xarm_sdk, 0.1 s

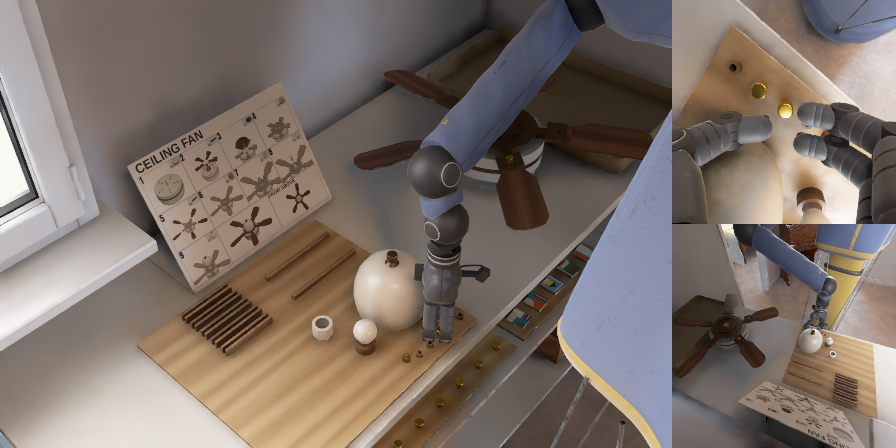R 500 64 842, 0 0 -100, -75 66 0, 19, tips 0 -22 158, 15 20 160, -15 20 160. Base. Camera -250 747 1996, 64 -39 -66, -55 -84 -3
arm.set_servo_cartesian([500.1, 64.1, 841.8, 179.9, 0.1, -131.3])
arm.set_gripper_position(108)
arm.move_thumb(0.0, -21.9, 158.3)
arm.move_index(15.2, 20.3, 160.2)
arm.move_middle(-15.2, 19.7, 159.9)
base.move(0.0, 0.0, 0.0)

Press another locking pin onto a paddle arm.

arm.set_servo_cartesian([500.1, 63.7, 829.0, 179.9, 0.1, -131.8])
arm.move_thumb(0.0, -21.7, 158.2)
arm.move_index(15.2, 20.1, 160.2)
arm.move_middle(-15.2, 19.4, 159.7)
